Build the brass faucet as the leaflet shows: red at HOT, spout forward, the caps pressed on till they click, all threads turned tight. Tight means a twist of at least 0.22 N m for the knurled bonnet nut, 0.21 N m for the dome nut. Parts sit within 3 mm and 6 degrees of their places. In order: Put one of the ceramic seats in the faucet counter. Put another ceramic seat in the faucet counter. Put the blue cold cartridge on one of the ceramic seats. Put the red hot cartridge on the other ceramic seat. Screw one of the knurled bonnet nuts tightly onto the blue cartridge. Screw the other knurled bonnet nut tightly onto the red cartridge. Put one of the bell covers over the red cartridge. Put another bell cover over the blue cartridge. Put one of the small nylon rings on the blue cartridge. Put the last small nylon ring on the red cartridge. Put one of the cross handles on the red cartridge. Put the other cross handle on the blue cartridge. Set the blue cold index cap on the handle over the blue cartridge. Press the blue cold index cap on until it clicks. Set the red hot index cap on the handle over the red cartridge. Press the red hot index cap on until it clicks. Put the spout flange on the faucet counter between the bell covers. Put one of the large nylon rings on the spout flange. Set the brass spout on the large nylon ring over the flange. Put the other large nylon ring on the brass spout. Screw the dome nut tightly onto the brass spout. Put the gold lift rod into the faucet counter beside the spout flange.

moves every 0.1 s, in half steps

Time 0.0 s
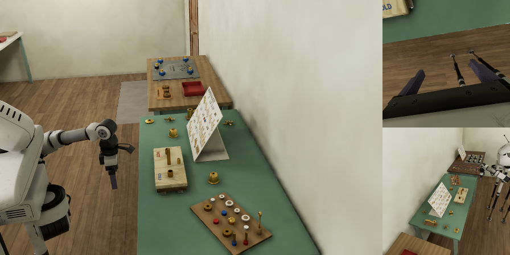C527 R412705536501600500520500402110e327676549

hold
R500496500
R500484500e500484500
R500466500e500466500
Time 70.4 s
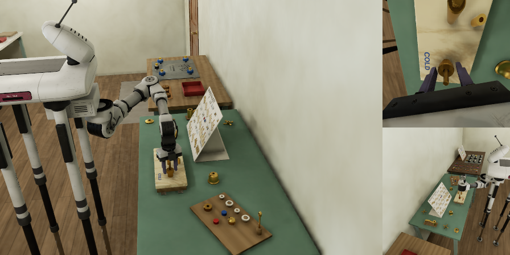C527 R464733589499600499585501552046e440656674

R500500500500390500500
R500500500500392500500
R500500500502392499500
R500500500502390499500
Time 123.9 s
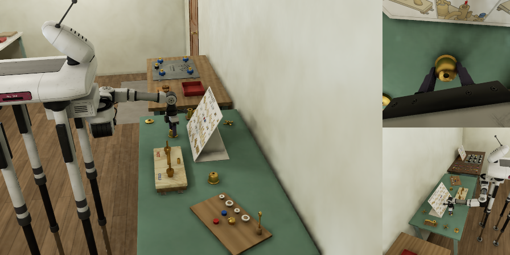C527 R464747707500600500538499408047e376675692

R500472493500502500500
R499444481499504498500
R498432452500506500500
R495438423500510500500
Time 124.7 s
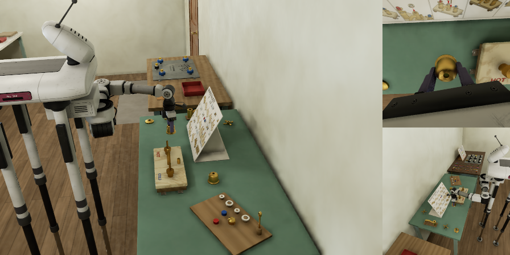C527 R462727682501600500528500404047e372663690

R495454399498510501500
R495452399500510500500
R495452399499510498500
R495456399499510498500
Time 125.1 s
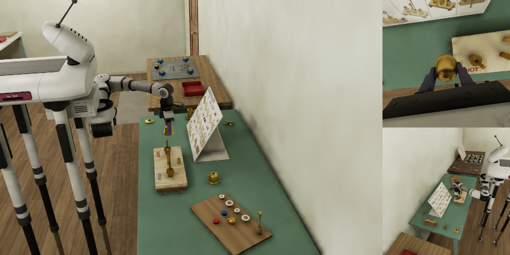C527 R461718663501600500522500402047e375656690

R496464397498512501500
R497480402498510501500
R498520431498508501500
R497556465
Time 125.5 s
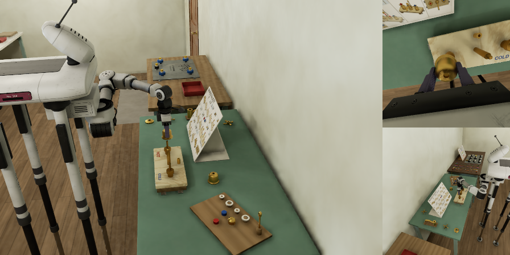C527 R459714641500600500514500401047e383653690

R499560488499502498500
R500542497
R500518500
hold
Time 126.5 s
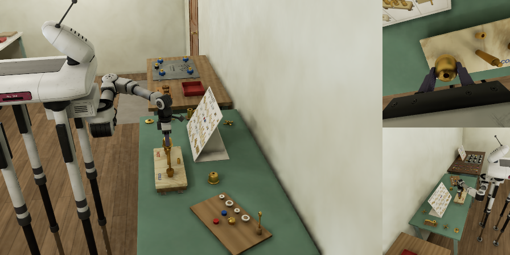C527 R459723639501600499513499401047e385657691

R498514497
R499516498500500503500
R500516500
R500514500
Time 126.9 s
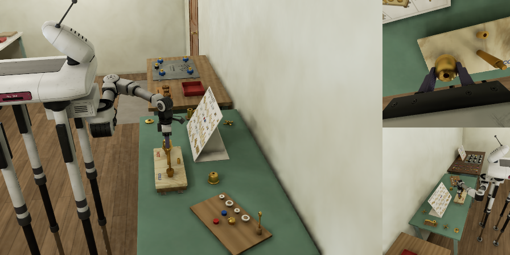C527 R459726639499600499513499401047e386659691

R500518500
R500532500
R500542500
R500536500
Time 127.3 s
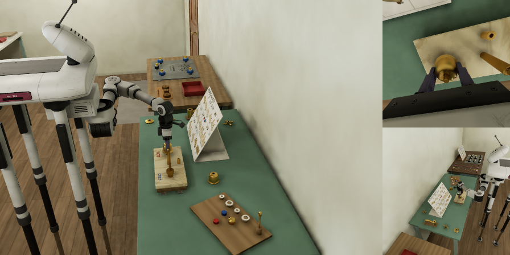C527 R459733639499600499513499401047e387662692

R500522500
R500510500
hold
hold
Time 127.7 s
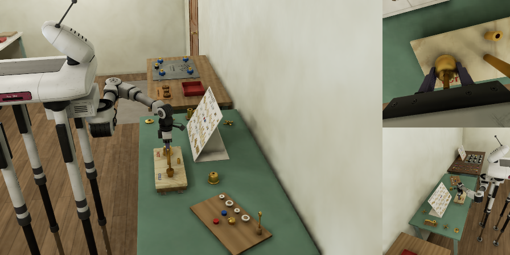C527 R459736639499600499513499401047e387663692

R500500500500500500516
hold
hold
hold
hold
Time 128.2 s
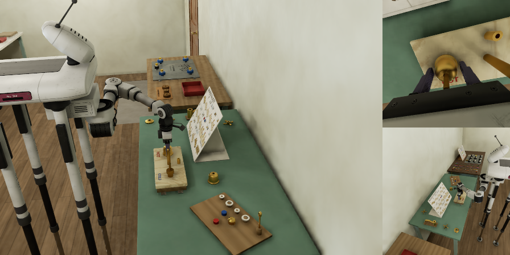C527 R459736639499600499513499401063e387663692

hold
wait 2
R500474500
R502442499
R510418493
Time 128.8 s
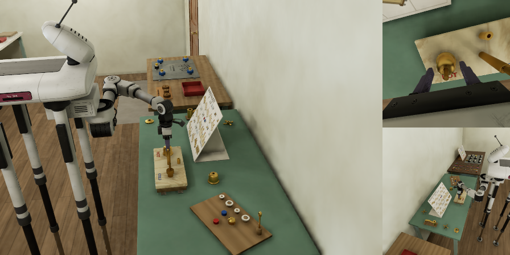C527 R459728639500600499513499401063e387660691

R522412487
R548428474
R571452462
R587480453
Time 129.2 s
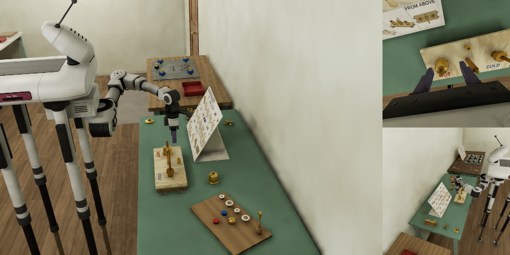C527 R471714633499600499513499401063e398652689

R591502448
R589516445
R585522440500500497500
R580526436
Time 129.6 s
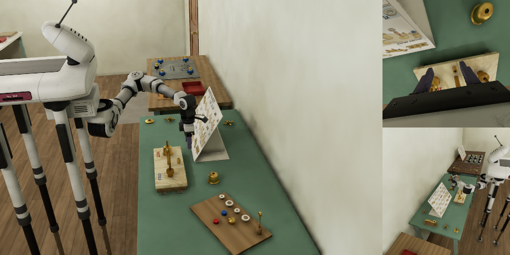C527 R490718620499600499513499401063e422652683

R577528432
R571530428
R568532426
R565534425
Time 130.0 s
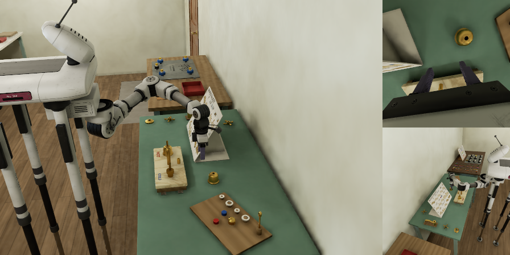C527 R505724605499600499513499401063e442656673

R562534425
R555532432
R545530442
R528528463
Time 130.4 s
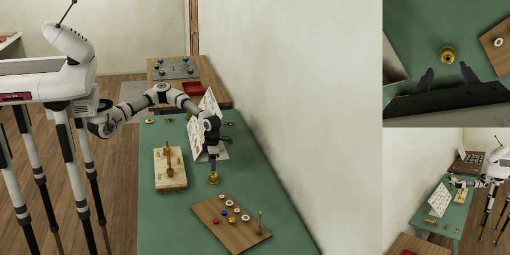C527 R516731591499600499513499401063e457661660

R515526482
R507516495499500498500
hold
hold
hold
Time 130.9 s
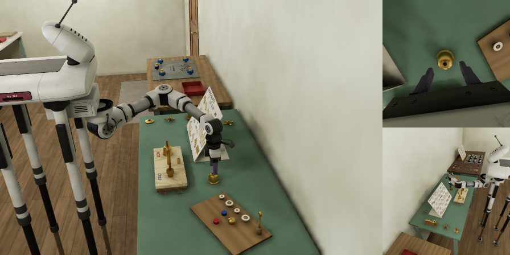C527 R517734590500600499513499401063e459663658

hold
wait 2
R500522503
R499546506
R499554506
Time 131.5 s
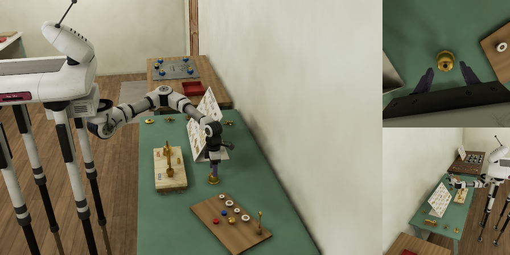C527 R517737590500600499513499401063e459665658

R500548503
R500538500
R500526500
hold
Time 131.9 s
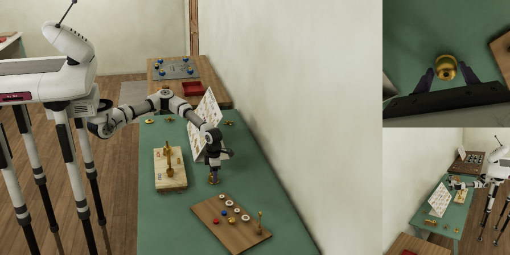C527 R517747591500600499513499401063e459669658

R500504500
hold
R500500500500500500473
hold
hold
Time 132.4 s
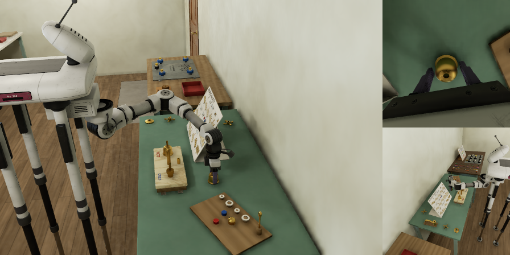C527 R517748591500600499513499401061e459670658

hold
hold
hold
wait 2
R494470499
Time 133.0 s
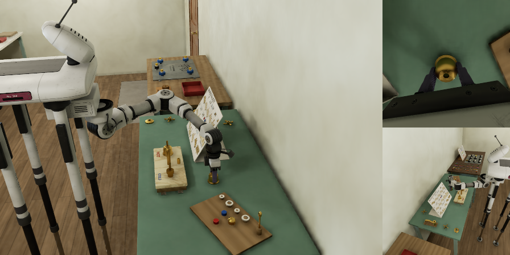C527 R517747591500600499513499401047e459670658

R484438499
R462420498
R439416497
R425418494
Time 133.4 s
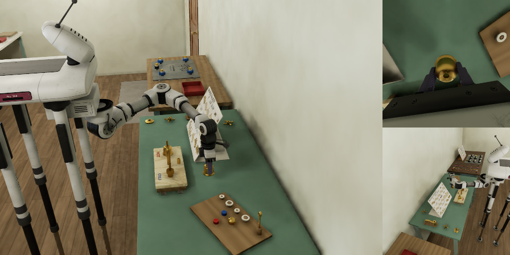C527 R511735590501600499513499401047e455661662

R418424494
R413430495
R409434496
R403442497
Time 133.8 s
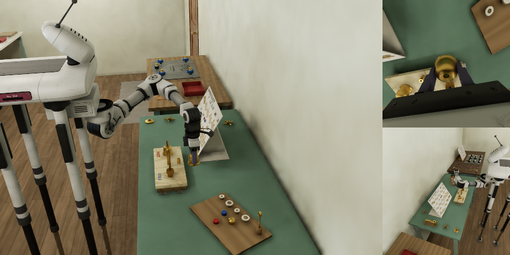C527 R493719589501600499513499401047e446651668

R398454498
R394472499
R398496501
R430534501
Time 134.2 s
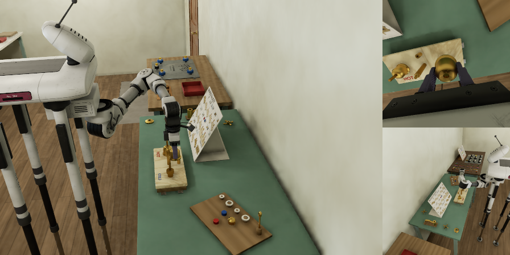C527 R469711589501600499513499401047e436646673

R468564500
R492564499
R497544500
R497520500
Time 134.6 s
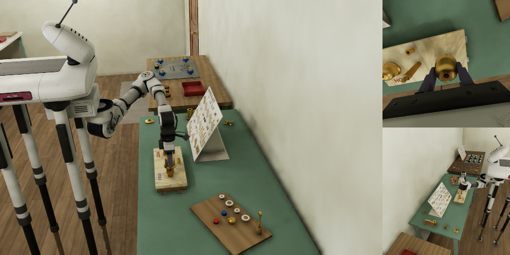C527 R465723589500600499513499401047e437651674

R500504500
hold
hold
R500500500
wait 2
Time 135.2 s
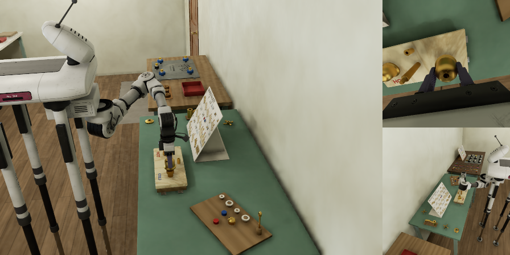C527 R464723589500600499513499401047e437651675

R499508498
R498514497
R499516498
R502514499
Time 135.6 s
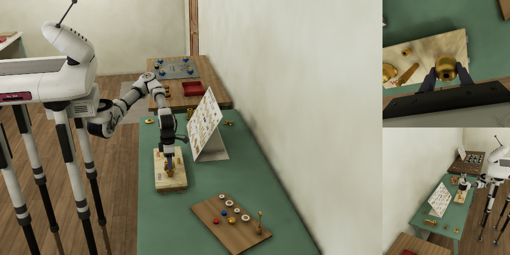C527 R464726589500600499513499401047e438652674

R500514500
R500518500
R500532500
R500542500
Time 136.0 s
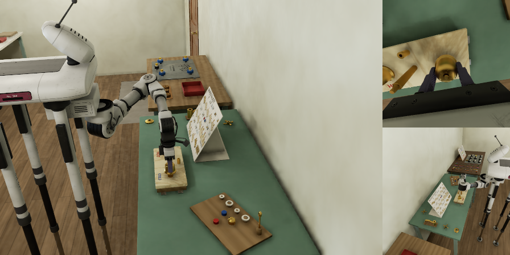C527 R464731589500600499513499401047e439654674

R500536500
R500522500
R499510498
hold
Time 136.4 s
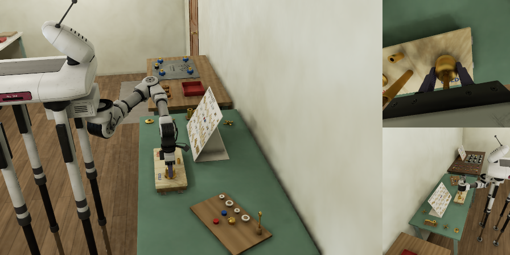C527 R464736589500600499513499401047e441657674

hold
hold
R500500500500500500516
hold
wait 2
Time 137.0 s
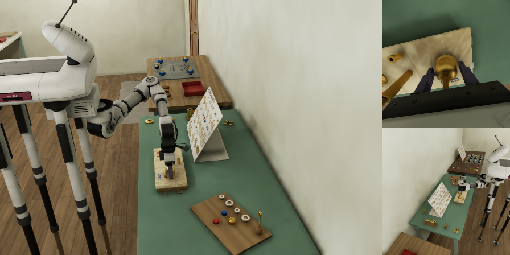C527 R464736588500600499513499401060e441657674

hold
hold
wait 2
R500470500500500500476
R502436499
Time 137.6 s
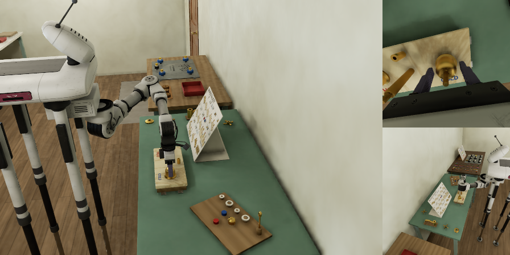C527 R464732588500600499513499401063e440656674

R506412491
R516408477
R536436450
R557474428
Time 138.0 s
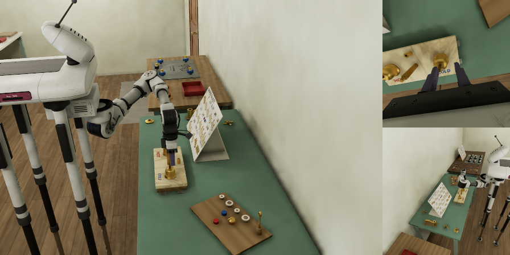C527 R470716581500600499513499401039e442648670

R574502421
R583512427
R588514431
R589514432
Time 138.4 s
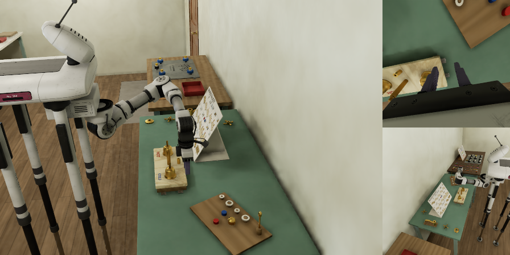C527 R485718567499600499513499401039e459649653

R590516434
R592516436
R593514437
R593514437
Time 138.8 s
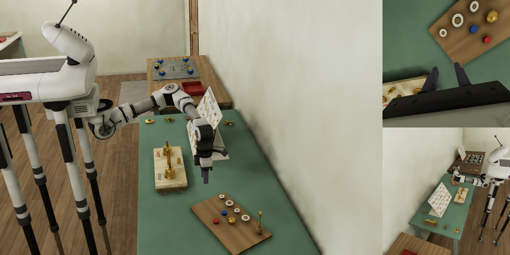C527 R507721552499600499513499401039e470654636

R593514437
R594514439
R594516439
R591520438499500498500
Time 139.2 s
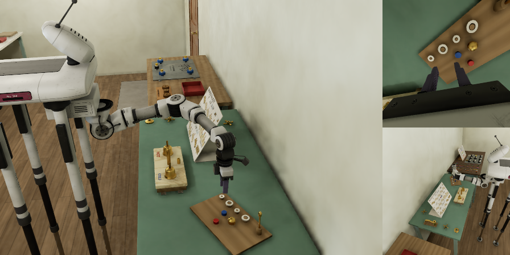C527 R527724538499600499513499401039e477660616

R580530446
R563542458
R538544478
R519536492
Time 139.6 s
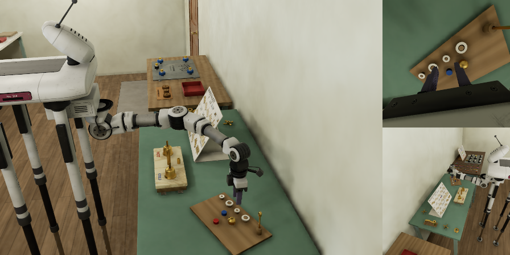C527 R538732530499600499513499401039e479667599

R507520500
hold
R500502500
hold
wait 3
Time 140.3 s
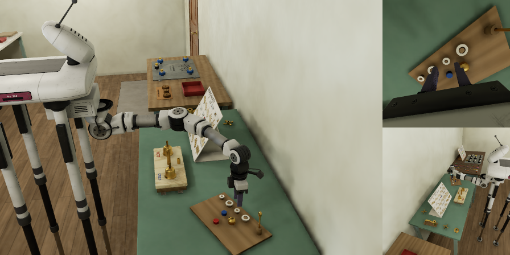C527 R538734530500600499513499401039e479668598

R498520501
R498540501
R500548500
R502540499
